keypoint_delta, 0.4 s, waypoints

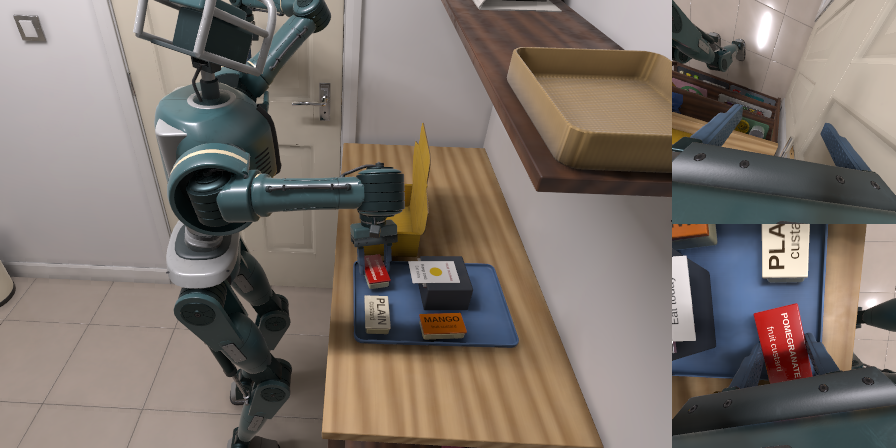R 114 851 891, 7 94 -32, -98 0 -20, 56. L -284 561 1552, 0 100 0, -9 0 100, 110. Base. Camera 1750, 1 62 78, 100 -2 0

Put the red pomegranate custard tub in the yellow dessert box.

R495467501506499518523499493 L500500500 B500500500
